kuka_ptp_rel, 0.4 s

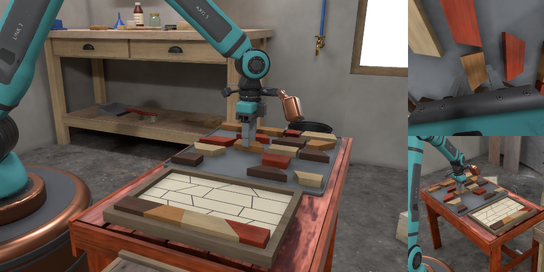R joints -31 25 108 0 47 34, 683 372 594, 0 0 -100, 6 100 0, 46. Camera 939 -603 926, -36 88 -30, 93 38 -1

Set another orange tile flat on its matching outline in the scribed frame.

PTP_REL {A1 0.60, A2 -2.20, A3 -0.18, A4 0.00, A5 2.38, A6 -0.59}
GRIP(36.0)
